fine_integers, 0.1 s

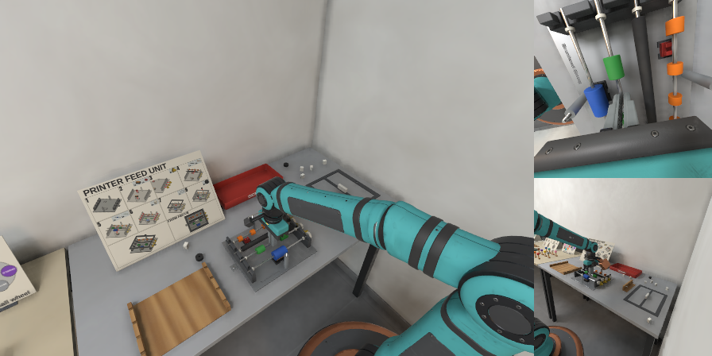R 505 -88 57, 0 0 -100, 96 -28 0, 5. Camera 143 375 793, 51 -61 -61, -78 -63 -1
50497,-8753,5688,-25075,-18889,-22,498

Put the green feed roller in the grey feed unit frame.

50480,-8741,4883,-25100,-18901,-41,4
